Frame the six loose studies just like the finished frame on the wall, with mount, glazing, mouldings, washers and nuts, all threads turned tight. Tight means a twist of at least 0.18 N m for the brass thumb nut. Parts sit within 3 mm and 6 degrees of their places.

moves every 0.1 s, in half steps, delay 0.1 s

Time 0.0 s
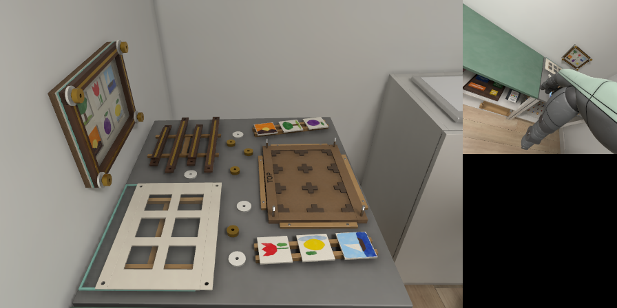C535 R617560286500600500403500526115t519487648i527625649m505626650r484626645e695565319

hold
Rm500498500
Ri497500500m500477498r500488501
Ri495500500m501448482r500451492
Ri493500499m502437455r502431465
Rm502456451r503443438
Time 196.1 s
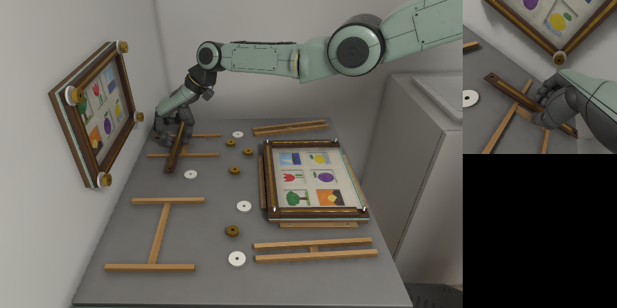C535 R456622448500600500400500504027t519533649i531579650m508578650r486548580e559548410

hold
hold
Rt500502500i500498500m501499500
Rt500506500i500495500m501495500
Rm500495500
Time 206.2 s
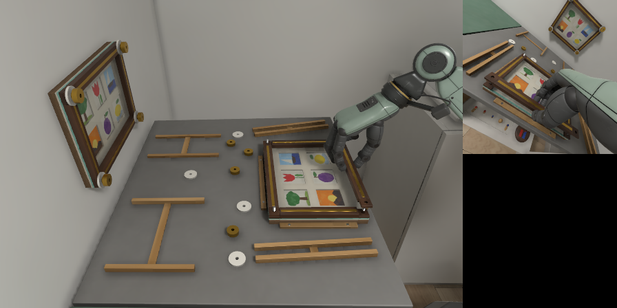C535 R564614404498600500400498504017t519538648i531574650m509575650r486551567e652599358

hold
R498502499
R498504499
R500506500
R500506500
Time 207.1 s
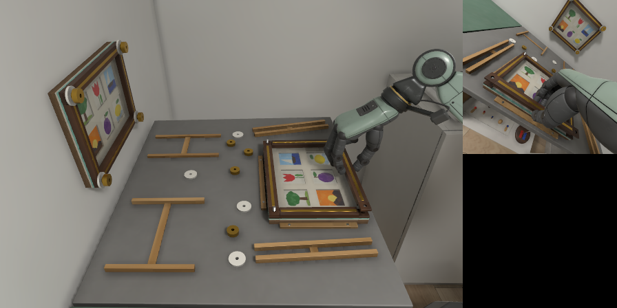C535 R564616404497600500400497504017t519538648i531574650m509575650r486551567e654600357

R500500500
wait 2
R500500500
R501504498
R503506499
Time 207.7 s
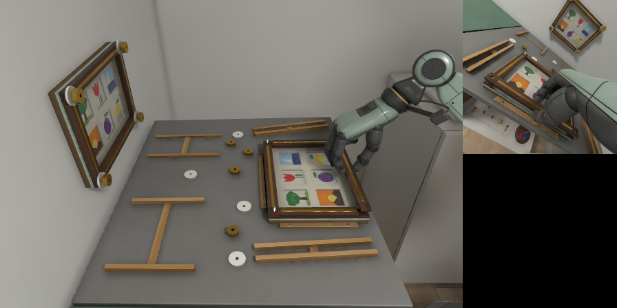C535 R564616404497600500400497504017t519538648i531574650m509575650r486551567e654600357

R503508499
R503510499
R503508499
R501506498t501513496i499492497
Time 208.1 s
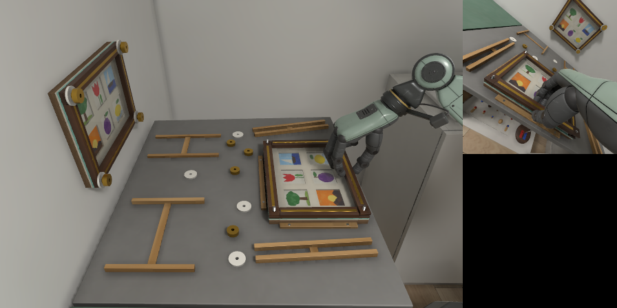C535 R564618404496600500400496504017t519539648i531575650m509575650r486551567e654600356

hold
R500502500
hold
hold
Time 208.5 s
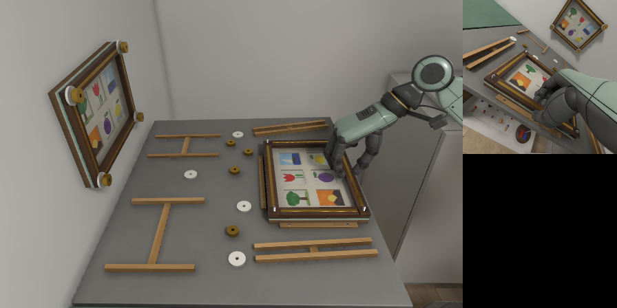C535 R564619404497600500400497504017t519538648i531574650m509574649r486551567e655600356

hold
R500500500t501507499i499496499m499497499
Rt500501500i500501500m500499500
Rt500499500m500501500
Ri500501500
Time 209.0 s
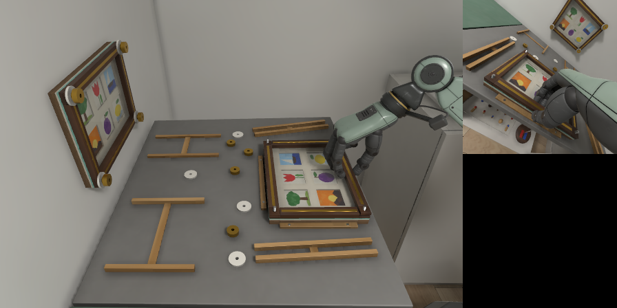C535 R564619404497600500400497504019t519537649i531575650m508575650r486551567e655600356

Ri500501500m500501500
Rt500499500i500501500m500501500
Rt500497500i500503500m500503500
Ri500502500
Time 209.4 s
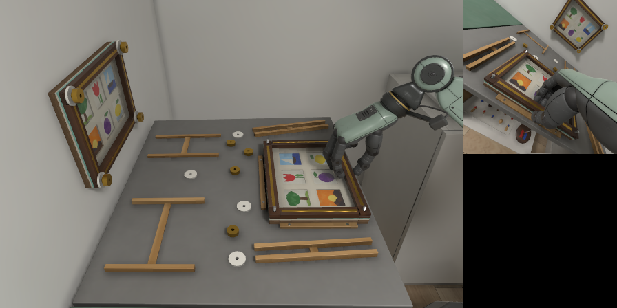C535 R564619404497600500400497504022t519536649i531576650m508576650r486551567e655600356

Rr500499504
Rr500497507
Ri500501500r500497508
Rr500499507
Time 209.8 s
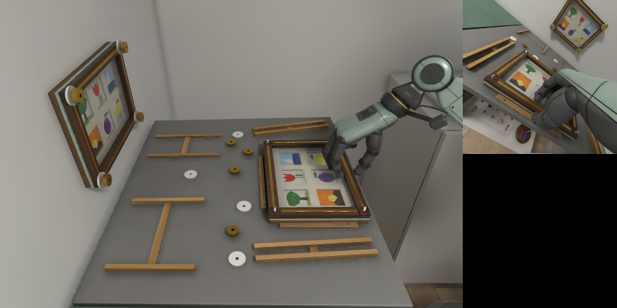C535 R564619404497600500400497504026t519533649i531578650m508579650r487550571e655600356

Rr500500505
hold
Rt501499500r500500502
R500494500
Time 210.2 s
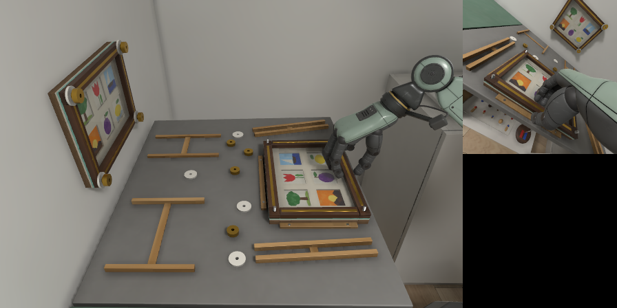C535 R564619404497600500400497504027t519533649i531579650m508579650r486548579e655600356

R500486500
R500474500
R500462500
R500460500
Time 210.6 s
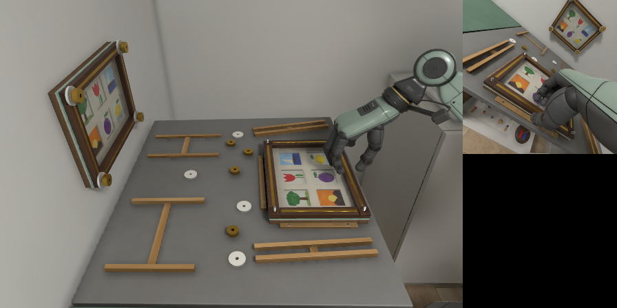C535 R564615404496600500400496504028t519532649i531579650m508579650r486548580e654600357

R500470500
R500482500
hold
hold
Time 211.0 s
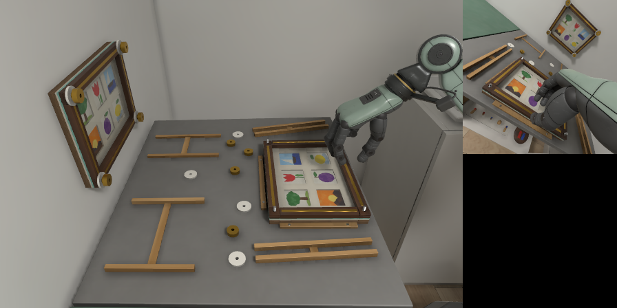C535 R564609404496600500400496504028t519532649i531579650m508579650r486548580e651599359

R500500500
hold
Rt500499500i500502501
Rt499490502i498514503m499491493
Rt500474503i497527503m498475472
Rt500464500i493534499m499474452
Rt501467497i491529496m500487458
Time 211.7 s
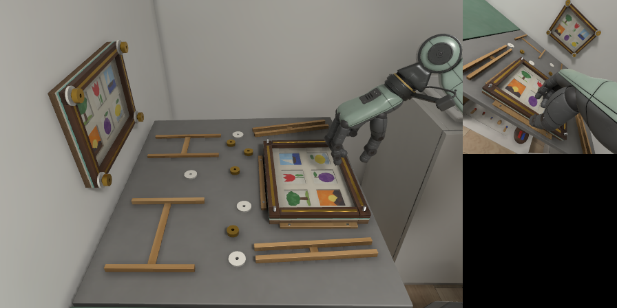C535 R564609404497600500400497504036t519526650i530589652m508572644r486548580e651599360

Rt501480496i493518496m501499473
Rm501501488
Rt500497499m501500494
hold
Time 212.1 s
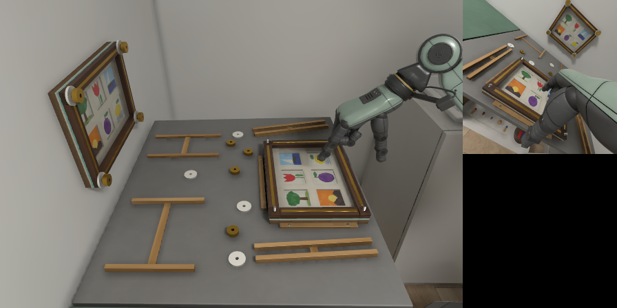C535 R564609404497600500400497504081t520488648i521624649m507553592r486548580e651599360

Rt500502501i499499500
R493496496500502500500t500508501i499496501
R483492486500506500500t500511501i499494500
R467488473501510498500t500511501i500493500
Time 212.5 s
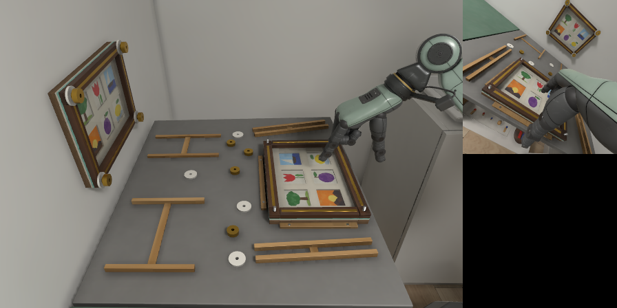C535 R563608403497600500400497505075t520491648i520618651m508552590r486548580e651599360

R452486460501514498500i500494499
R440490450500518500500t500505498i500496498
R431494444500520500500t500503498i500495499
R429498440502520501500t500506499i500493500
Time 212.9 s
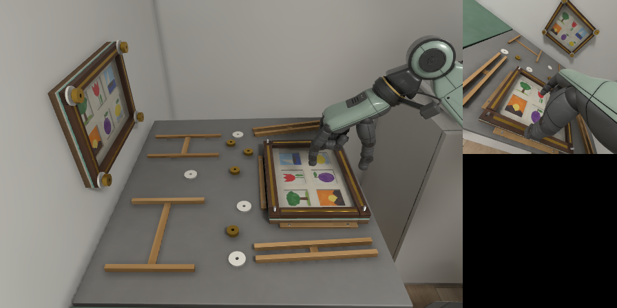C535 R552606394498600500402498517059t520503649i520609650m508552590r486548580e646598359

R429500440501520503500t500508499i500490495
R430498443499520502500t500509495i500490489
R431498441500522500500t500510488i501491485
R431500441500522500500t501511482i502492486
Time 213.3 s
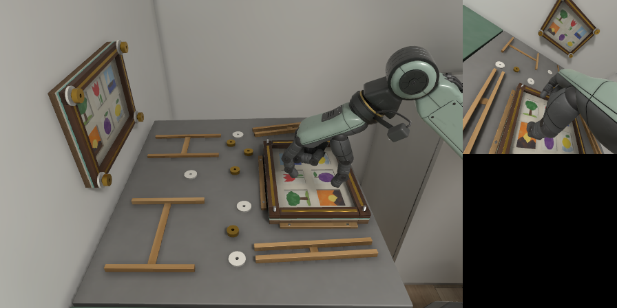C535 R536606381498600501406498533041t520513645i520595641m508552590r486548580e638597356

R428500442499520502500t501506488i501496492
R430500443499520502500t501504492i501497496
R431500441502520501500t500502498i500499500m500500499
R431500441502520501500t501507498i501494499m500500497r500500498
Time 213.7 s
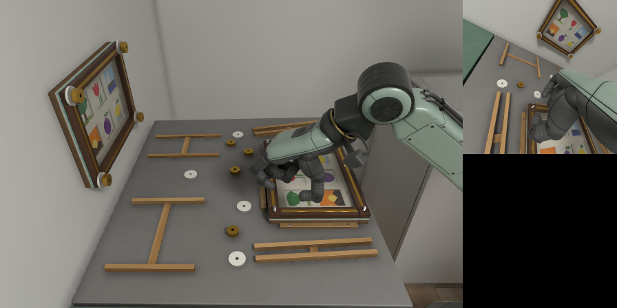C535 R520606368499600501412498548029t521523630i522589630m508552590r486548580e625593352

R430500443500520500500t501501499i500499500m499500500r500500501
R435508446499518502500t500501500i500497499m500500501r501500500
R443524452499516502500t500499500i500502500r500500501
R454542462500514500500
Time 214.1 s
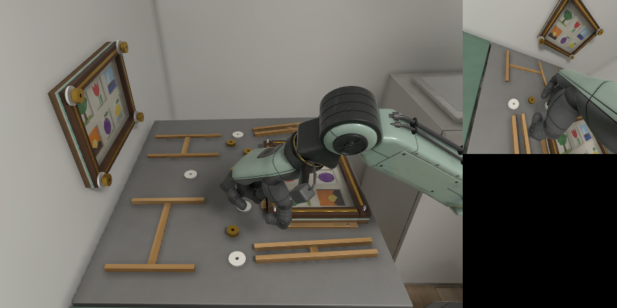C535 R506607357499600501420498559025t522525629i522586630m508552589r487548580e612586345

R464558471500512500500
R475556480501508503500
R485542487
R493522496499502502500
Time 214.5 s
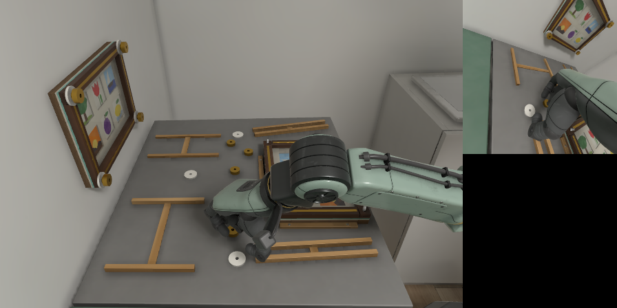C535 R497619350499600502426498567025t522525629i522587630m508552590r487548580e606582341

R500508500
hold
hold
R500502500
R500510500
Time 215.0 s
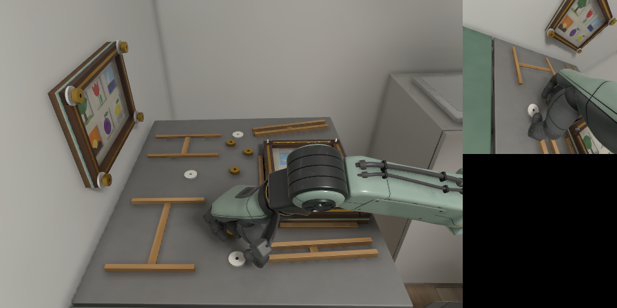C535 R497621349499600501426498568025t522525629i522587630m508552590r487548580e606582341

R502520501
R501532503
R501538503
R502530501
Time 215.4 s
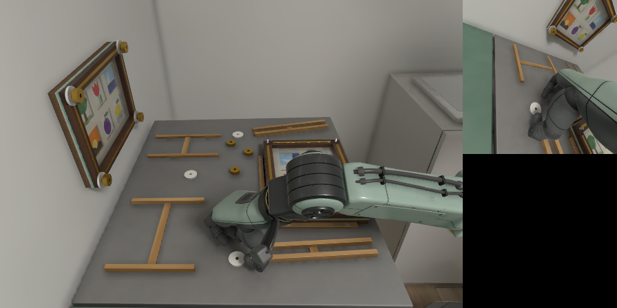C535 R497625350499600501426498567025t522525629i522587630m508552590r487548580e607583341

R502516501
R500506500
hold
hold
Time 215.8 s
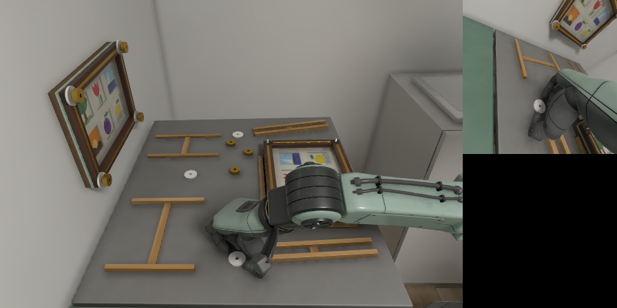C535 R497629350499600501426498567025t522525629i522587630m508552590r487548580e608583341

Rt500503500i500497500
Rt500505500i500496500
Ri500496500
Ri500496501
Rt500502501i500496501
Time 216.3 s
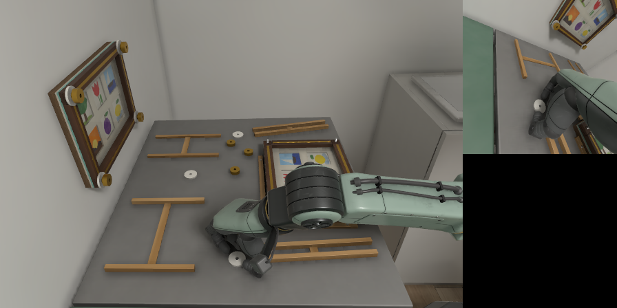C535 R497629350499600501426498567020t522529628i523584630m508552590r487548580e608583341

Ri500496501
Rt500503500i500495500
Rt500503500i500495500
Rt500504500i500495500
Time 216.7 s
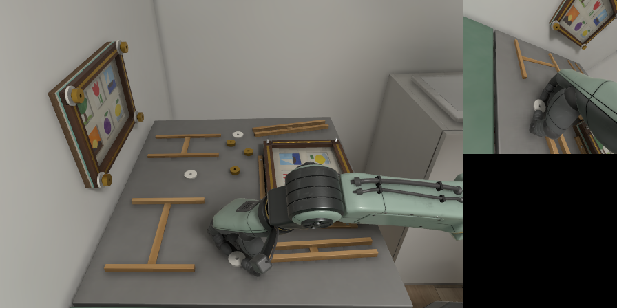C535 R497629350498600501426498567014t522532629i523578630m508552590r487548580e608583341

Rt500500499i500498499r500500499
Rt501502498i501497498m500500497r500500497
Rm500499496r500500496
Rt500504499i500496499m500500496r500500496
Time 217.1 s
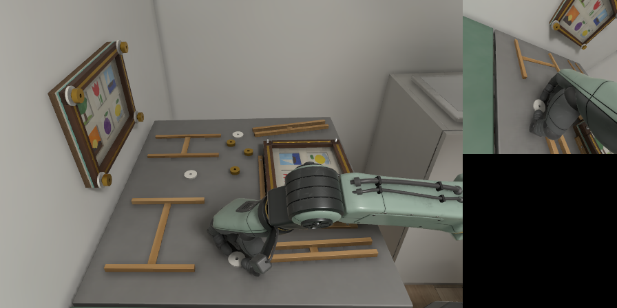C535 R497629350498600501426498567014t523532628i523578630m508552588r487548578e608583341

Ri501495499m500500496r500500497
Rt500504499m500500496r500500497
Ri501494498m500500496r500501497
hold
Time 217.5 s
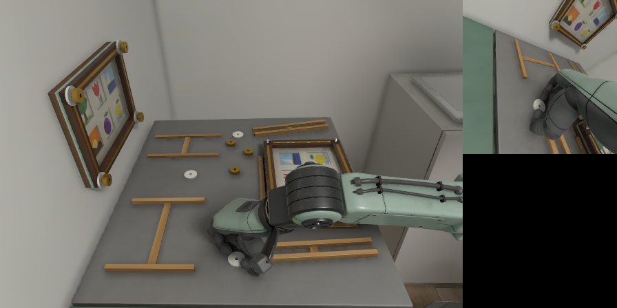C535 R497629350498600501426498567013t523533629i524578631m508552582r487549573e608583341

R500502500m500500496r500501497
R500498500
R502484501t499504498m500501497r500501497
R503468502
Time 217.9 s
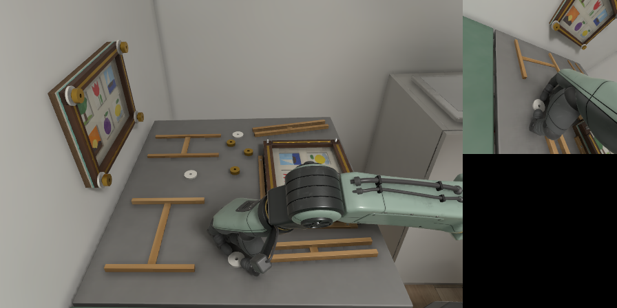C535 R497628350499600501426498567013t523533629i523577630m508552578r486550570e608583341

R513452513m500501498r500501498
R524442528t500502499i501496499m500501500r500501500
R538448545m500500502r500500502
R551462561
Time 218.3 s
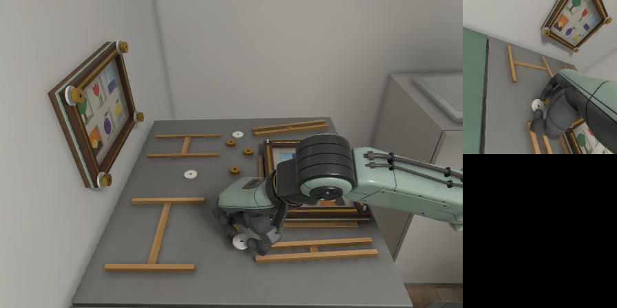C535 R501617354498600501426498567013t522534629i524577631m508554577r486551568e609584342

R559482571t500503499i501495498
R561500575
R553512565t500504498i501494497m500500499r500501499
R538514545m500501498r500501498
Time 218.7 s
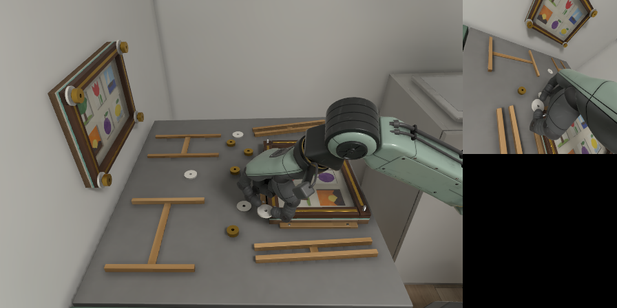C535 R514615369498600501426498567013t523533629i524577631m508553579r486551570e618590348

R520510523
R508504510
Rm500500499r500500499
R500500500
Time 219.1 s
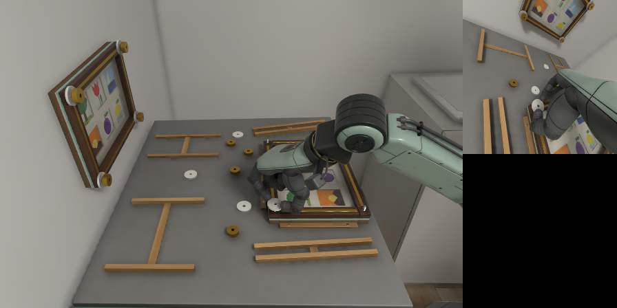C535 R518616374498600501426498567013t523533629i524577631m508554577r486552568e623592350

hold
R500502500
R501504503
R499506504
R499506504
R499504502
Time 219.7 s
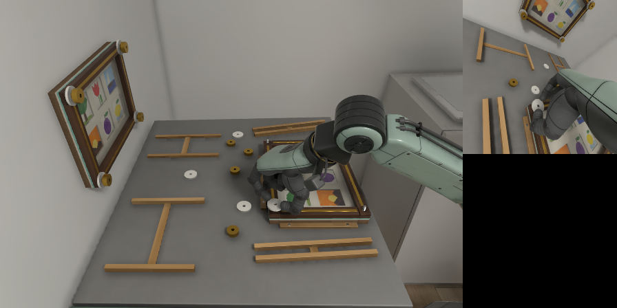C535 R518617374499600501426498567013t523533629i524577631m508554576r486552567e624592351

R500502500
hold
hold
R500502500
R500506500
